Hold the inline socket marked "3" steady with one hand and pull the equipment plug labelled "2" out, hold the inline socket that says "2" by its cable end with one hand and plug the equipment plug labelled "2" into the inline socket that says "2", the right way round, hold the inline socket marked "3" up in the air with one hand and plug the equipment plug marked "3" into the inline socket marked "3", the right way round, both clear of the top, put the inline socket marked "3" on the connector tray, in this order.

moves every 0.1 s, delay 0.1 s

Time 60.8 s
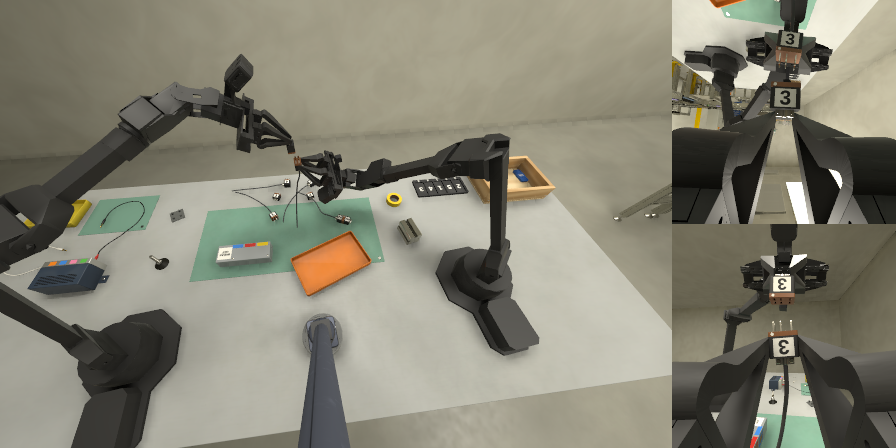C556 R470598363415452478477495597024 L469577365587547514481506598015

R497460495
hold
hold
hold
R505468497503500506500
R505467497
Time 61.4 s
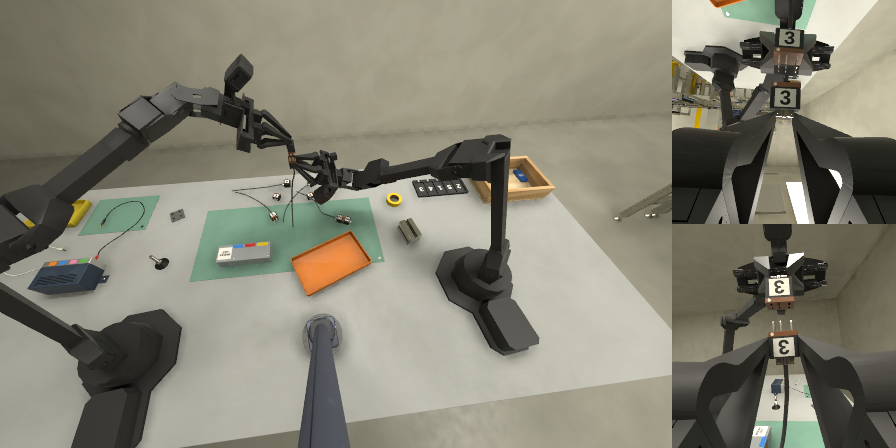C556 R468596362415451480478499597024 L469577365587547514481506598015

R506464497502500507500
R506462497502499507500
R507461497501499507500
R507461497502499507500
R507462497
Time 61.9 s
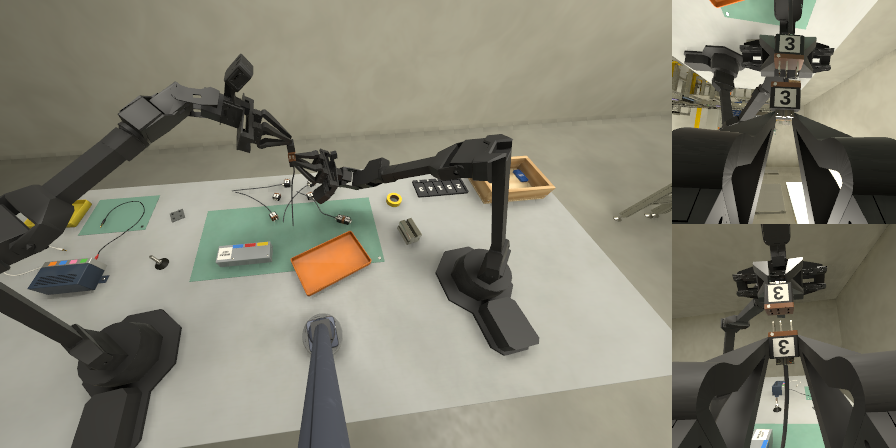C556 R468594362415451480477500597024 L469577365587547514481506598015

R507463496504500507500
R507464496
R507465496
R508465496504501507500
R508465496
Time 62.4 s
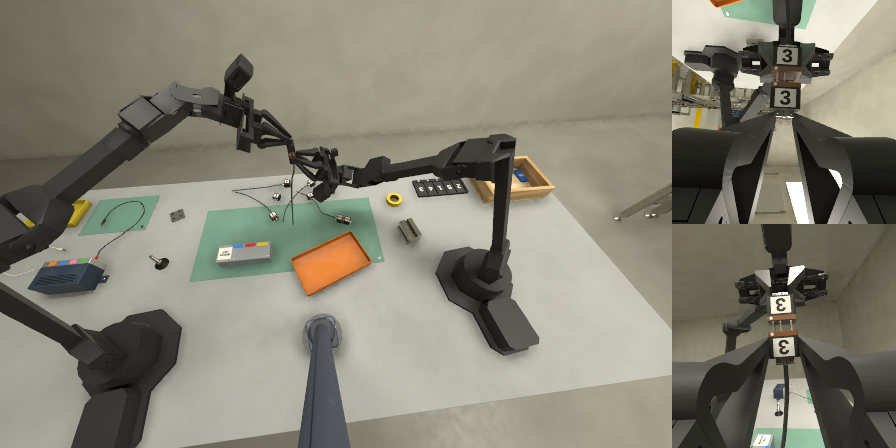C556 R468592362416449480476500597024 L469577365587547514481506598015

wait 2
R509460497504501509500 L500495499501500501500
R510455498504501510500 L499500498501500503500
R512450498505501512500 L499507499500500504500
R514444498505501513500 L500513500499500504500
R516440497506501514500 L500517501499500504500
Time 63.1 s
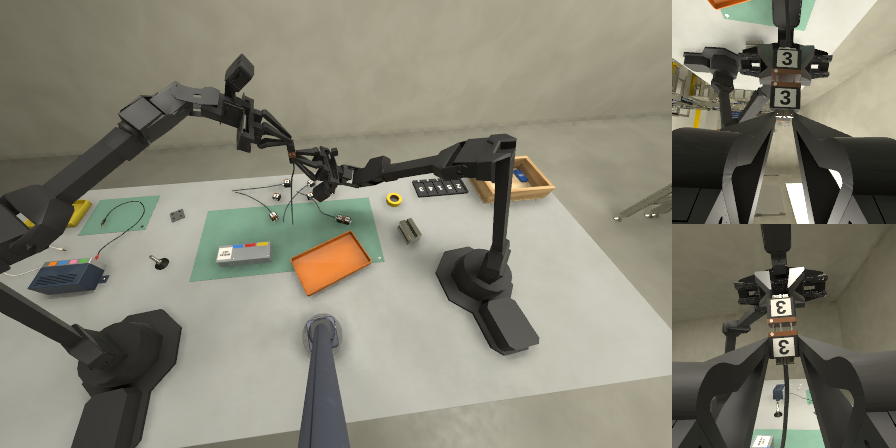C556 R468591362416449480477500597024 L469577365587548515481505598015

R517436497506501515500 L500522501498500505500
R518433497507501516500 L500527502497501506500
R518429496 L500530502
R519428496 L500532502496501506500
R519427496507501517500 L500534503
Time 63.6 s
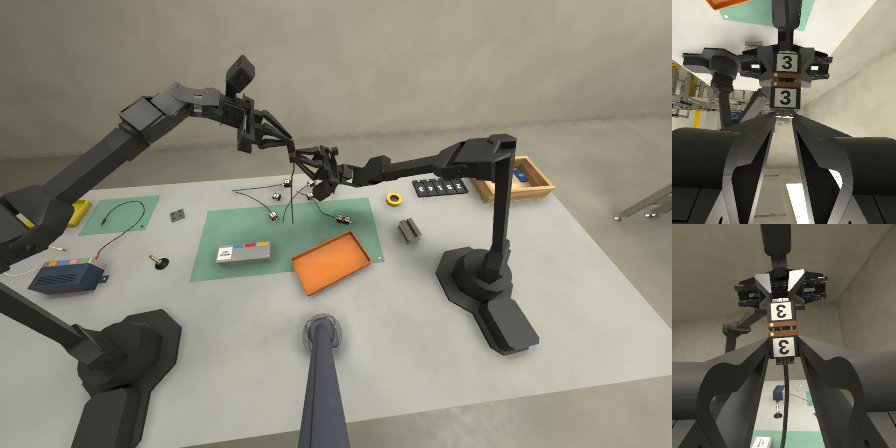C556 R468591362417449479477499597024 L469577365586548515481504598015

hold
L499532503
hold
hold
R515441497505502513500 L499517501498500504500
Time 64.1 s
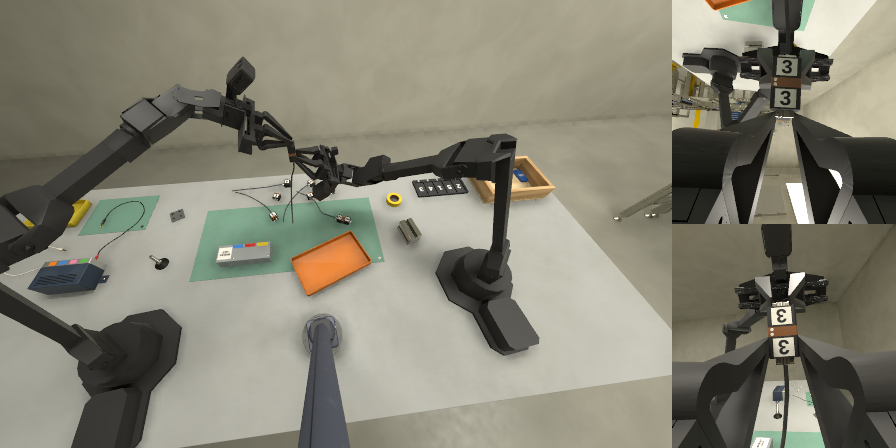C556 R468591362417449479477499597024 L469578365587547515480505598015

R510456498504502509500 L499503500501500502500
R504478499502502504500 L499490498502500499500
R499497500500501500500 L499481496503500497500
R498501500500501499500 L500478495
hold
R500492499501501501500 L500481496503500497500
R501484499501501503500 L501483497503500497500
R502482499 L501484497
hold
hold
R502482499502500503500
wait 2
L501484496502500498523
